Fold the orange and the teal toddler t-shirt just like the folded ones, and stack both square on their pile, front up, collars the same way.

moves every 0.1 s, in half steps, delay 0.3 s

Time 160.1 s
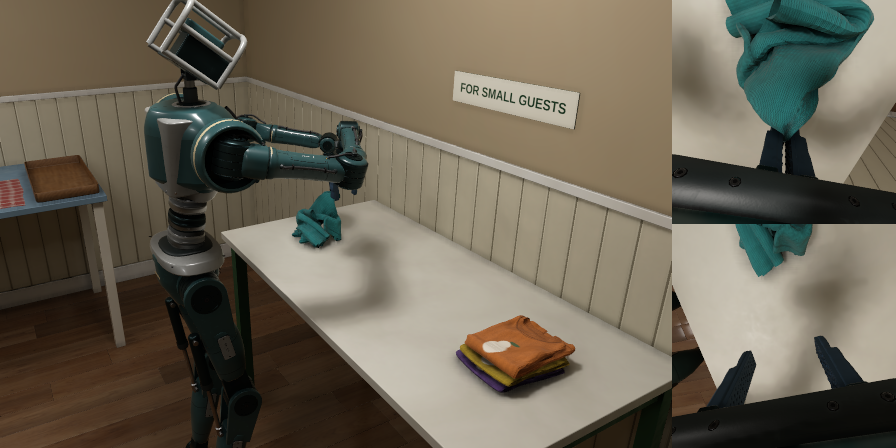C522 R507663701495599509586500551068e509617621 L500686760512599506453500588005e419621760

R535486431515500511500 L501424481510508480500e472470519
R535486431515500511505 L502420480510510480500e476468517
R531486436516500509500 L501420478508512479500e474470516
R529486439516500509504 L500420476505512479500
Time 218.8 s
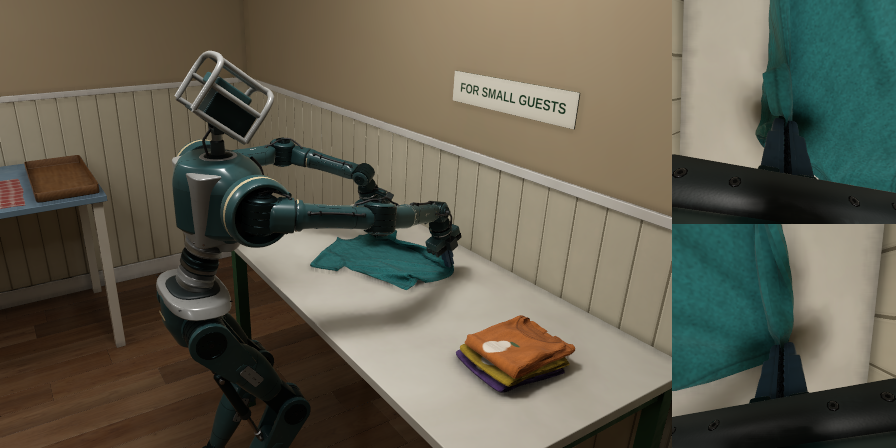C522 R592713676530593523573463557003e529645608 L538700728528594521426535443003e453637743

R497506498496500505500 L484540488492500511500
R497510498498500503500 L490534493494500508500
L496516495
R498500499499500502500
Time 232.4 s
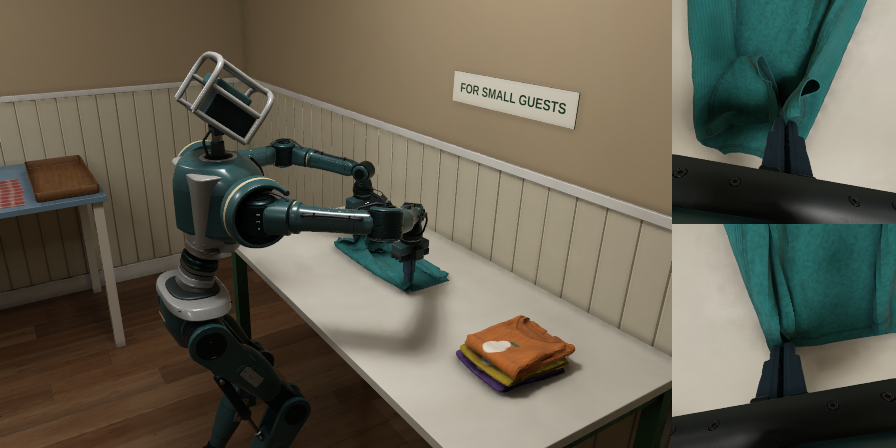C522 R556712647500600500583500556002e530637579 L524700714500600500417500444002e454638742

R508508506 L518538513
R506508505 L511530508e507510487
L505518504
hold
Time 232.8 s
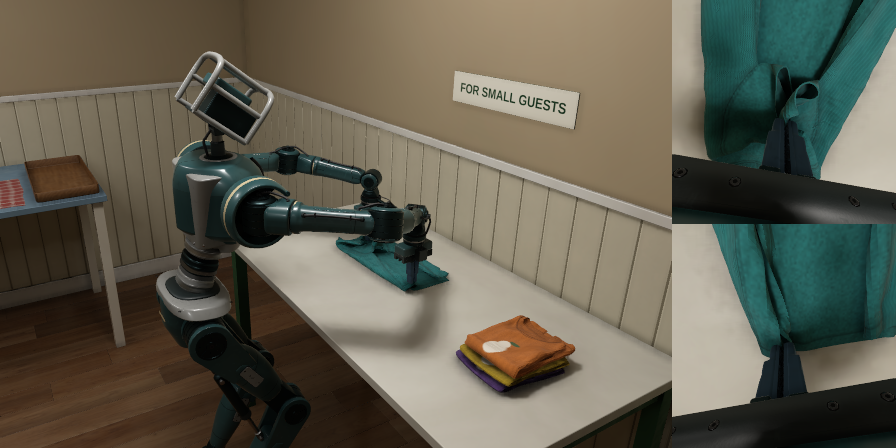C522 R559714649500600500583500555002e530638582 L530709718500600500417500444002e458643737

hold
hold
R500500500500500500506
R500498500500500500513
hold
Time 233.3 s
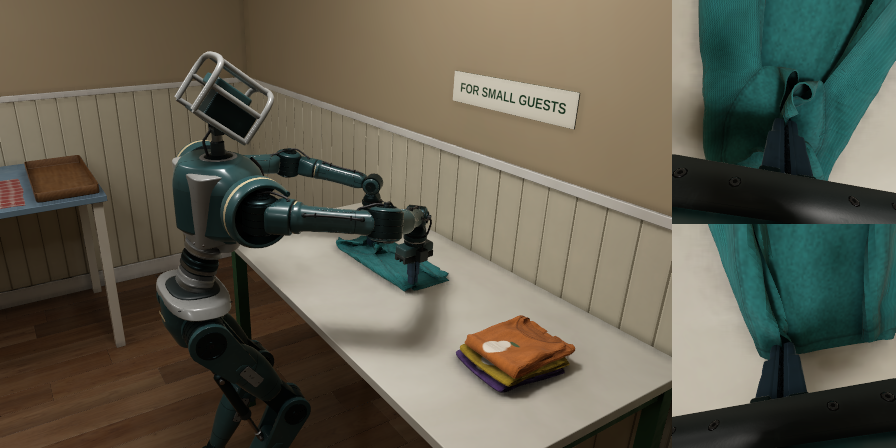C522 R559715649500600500583500555002e530639583 L531712719500600500417500444002e459645735

R500498500
R500498500
hold
hold
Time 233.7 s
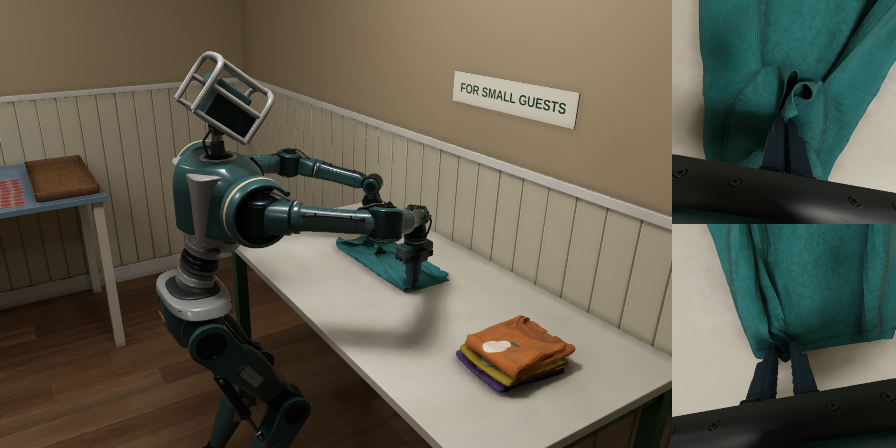C522 R559715649500600500583500556015e531639583 L531712719500600500417500444002e459645735

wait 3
R498492499500508500503
R496484499500514500507
R496478499500520500500
R494476498500526500500
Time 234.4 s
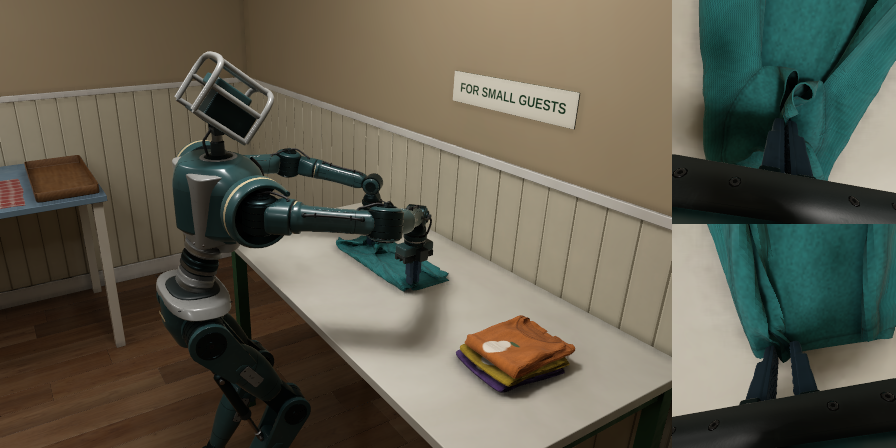C522 R559714649500600500584500555015e530638583 L531712719500600500417500444002e459645735

R494482498500530500500
R493492500500530500503
R494498501499528502500
R493500500499528502500e502494501
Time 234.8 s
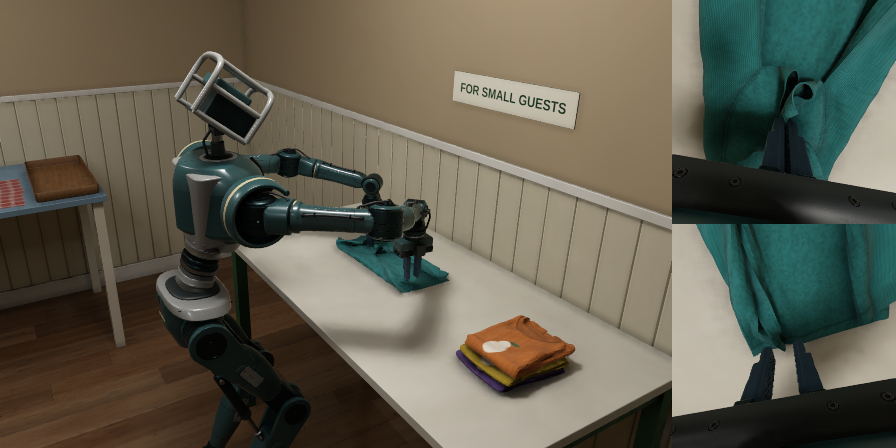C522 R558710649500600500592500540022e530637581 L531712719500600500417500444002e459645735

R492500501500530500500
R493500503500530500500 L500500500
R494502501500528500500
R494502501500528500503
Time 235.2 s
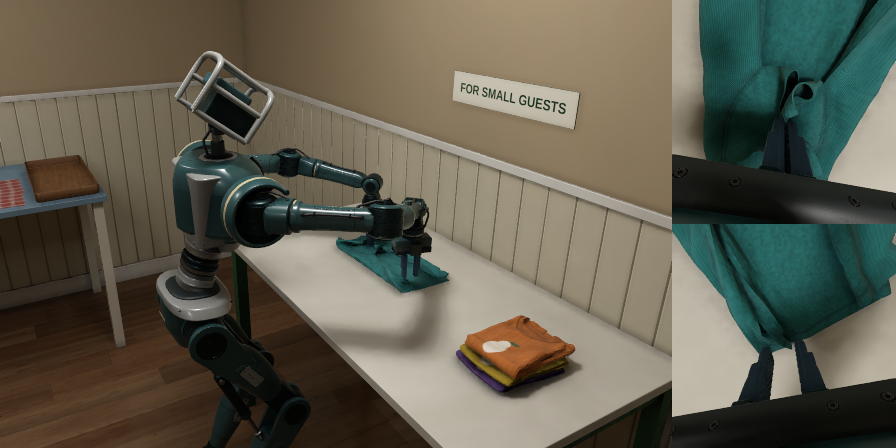C522 R556709649500600500598500518025e530636581 L531712719500600500417500444002e459645735

R493500503500528500500
R492500501500528500500
R492500501500528500500
R494502501500530500500e500494500 Le499500502
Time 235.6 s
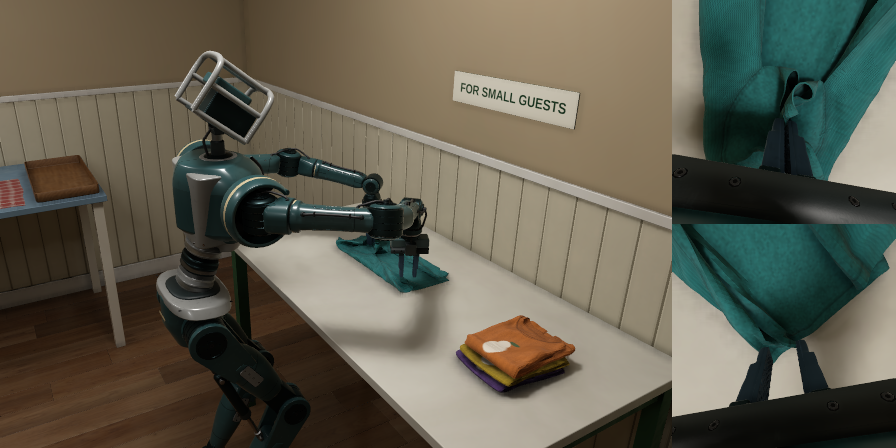C522 R555709649500600500600500499028e530636581 L531712719500600500417500444002e459645735

R496502502500530500500
R493500503500528500500
R494500501500528500500
R496502499500528500503
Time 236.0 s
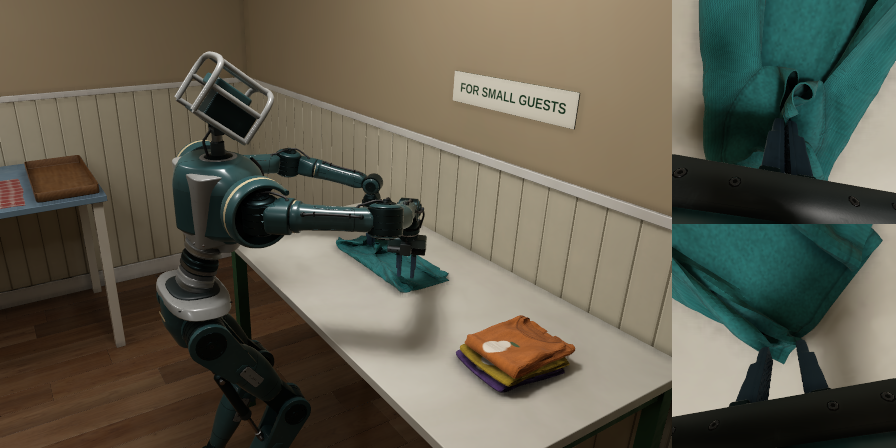C522 R554709650500600500596500473028e530635581 L531712719500600500417500444002e459645735

R496502499500528503500
R496502499500528503500
R497504498500530500500
R498506499498530499500
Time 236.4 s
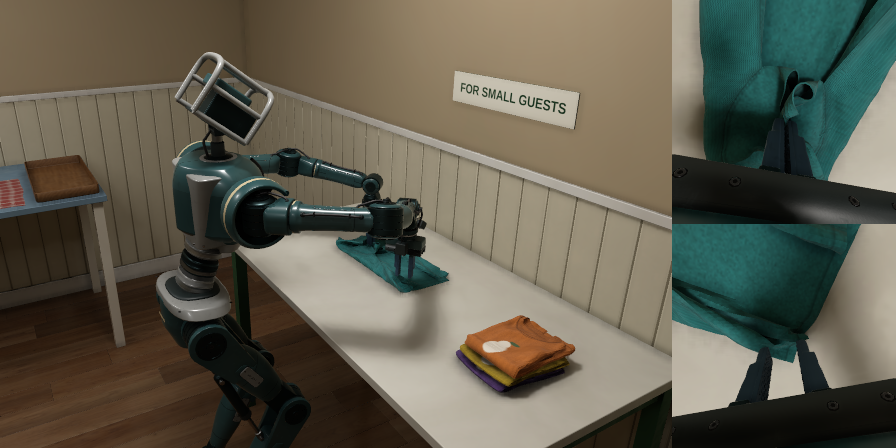C522 R552710650500600500588500453031e530635581 L531712719500600500417500444002e459645735

R498508499500528500500
R498512499500528500500e501498498
R498514499500530500500e500498503
R497514500500528500500
